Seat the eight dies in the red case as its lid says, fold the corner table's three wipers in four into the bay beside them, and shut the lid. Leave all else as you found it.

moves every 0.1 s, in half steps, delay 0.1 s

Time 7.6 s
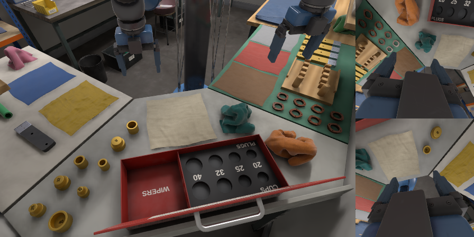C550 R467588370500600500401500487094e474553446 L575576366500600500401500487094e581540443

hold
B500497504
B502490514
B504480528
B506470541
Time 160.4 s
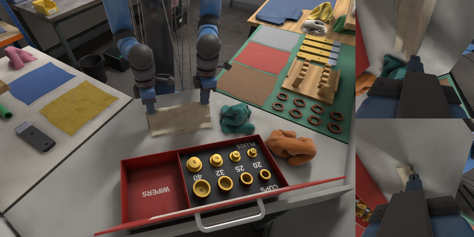C550 R469635369502600492478508597002e438600444 L521635381502599490477510597002e530597463

R514458475494484497500 L507460501496486501500
R520458466492476497500 L507458510493478501500
R526458464492470497500 L505458514493470501500
R524468471493472499500 L503468517493472501500
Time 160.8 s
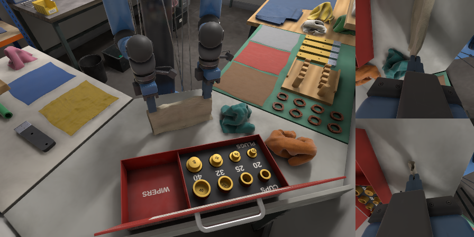C550 R472627363505599487466514593002e440599439 L523626381503599486466514593002e530597464

R520480478494478497500 L501482516494476503500
R517484480494480497500 L500486514494478503500
R519486482494480497500 L498486513496480501500
R519492485496480496500 L497492514496482501500
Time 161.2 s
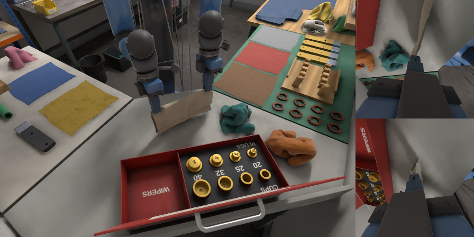C550 R476621357510598484450519585002e443597433 L523621385504598482448518584002e530598467

R519496487497480497500 L497498517496480504500
R520498486497480497500 L497498517496480504500
R521498488496480496500 L498498516496480504500
R523500489496478496500 L497500517497478506500
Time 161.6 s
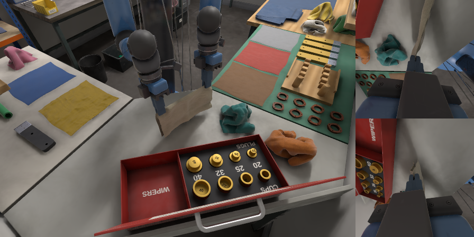C550 R481620354515597483438522575002e444596430 L522620388505598479436519575002e530599471

R526500489497476497500 L494500520497478506500
R528498489497476497500 L494500520497478506500
R527498490496476496500 L494500520499476507500
R528500492496474496500 L493498518498476510500
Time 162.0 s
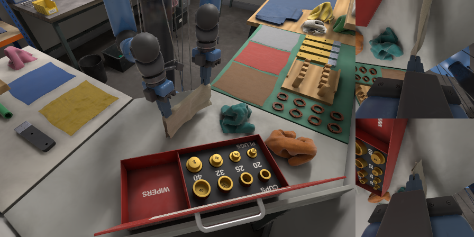C550 R486620351520597484427526563002e446595428 L522620392504597478424518563002e531600475

R533500493496474496500 L491500520498476510500
R534498492497474497500 L491500520498474510500
R533498493497474497500 L490500518500474511500
R533498496497474494500 L488500517500476511500
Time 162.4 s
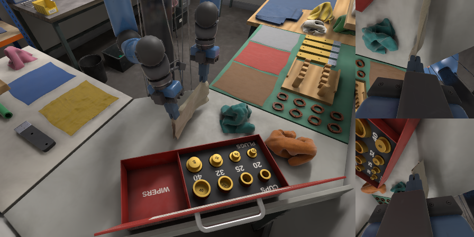C550 R493620349526596486417529547002e447594425 L520620396502597477412512547002e531601479

R531498498497476494500 L490500515501478510500
R518500499500486497500 L494498508501486507500
hold
hold
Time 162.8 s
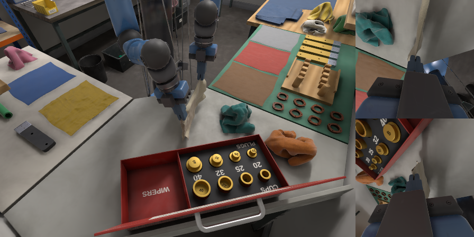C550 R499620349530595489411532532002e449592422 L518620399498597477406506533002e532601481

hold
hold
hold
R516498499499488499500 L496500507499490504500
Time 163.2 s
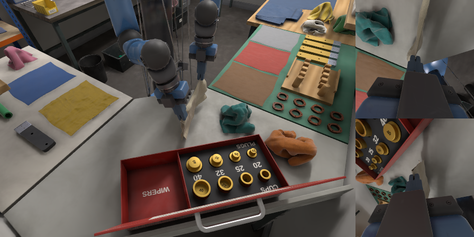C550 R499620349531595490411532532002e449592422 L518620399498597478406505533002e532601481

R530500499497476497500 L490500513500480508500
R534500500499474496500 L489500514503478511500
R533498502499478496500 L489500511503478511500
R530498502499478496500 L489498508503478511500
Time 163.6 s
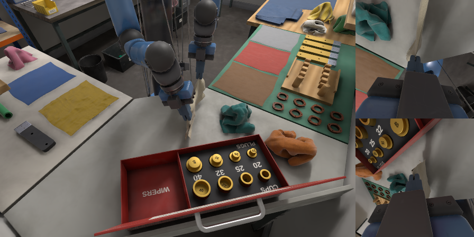C550 R504620349533594493408534520002e451591420 L516620401495597478402500522002e532601483

R530500502499476496500 L489498508503478511500
R535498505500474494500 L487500510504476513500
R540498506499472493500 L484500510504474516500
R531500506499476493500 L486500505504478513500
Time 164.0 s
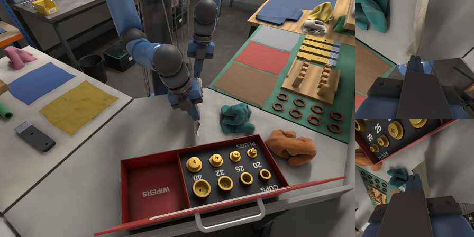C550 R512620349537593499407537503002e454589417 L513620403490597479400491504002e532601484

R517500503500484494500 L489500503506486509500
R501506501500490494500 L483506500506492506500
R486514497500494494500 L475516497507494504500
R473524495501496496500 L466524497510496502500
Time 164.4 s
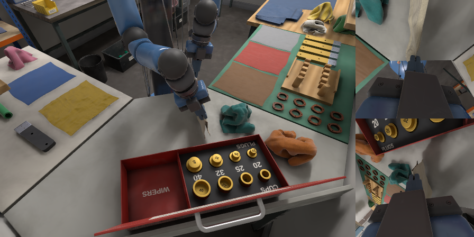C550 R516620350541591504410542490002e455587415 L510620404486597481402484491002e532601484

R468530495501496496500 L462528495511496500500
R466530494 L460528494510498499500
R468528495 L463528494510500499500
R466530497 L468528495510500499500
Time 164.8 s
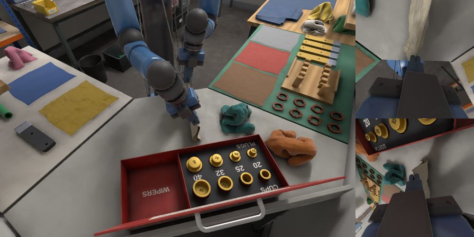C550 R509626349544590506411544488002e451589417 L502626403486598488402485487002e530601480

R466530497 L469528497510500499500
R468528495 L468528495509500497500
R468530495 L466530497507500499500
R468530495 L468530495504500499500
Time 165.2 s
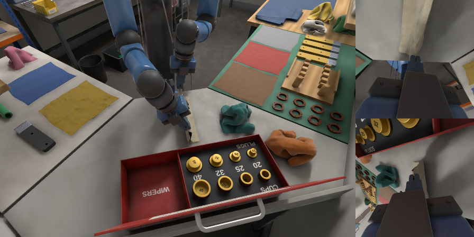C550 R502633348544590506411544488002e448591418 L495633402488599496402488487002e527600476

R468530495 L468530495504500499500
R468530495 L469530497
R469530497 L469528497
R470530495 L470528495
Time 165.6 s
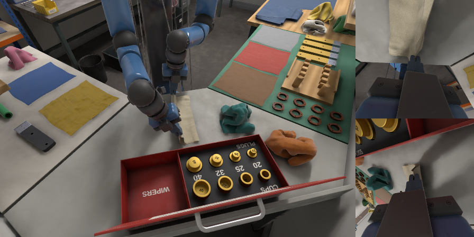C550 R495640347544590506411544488002e445592419 L488640401489599499401489486002e525599473

R470528495 L470528495
R472528497 L470528495
R472528497 L470526495
R473526495 L472524497
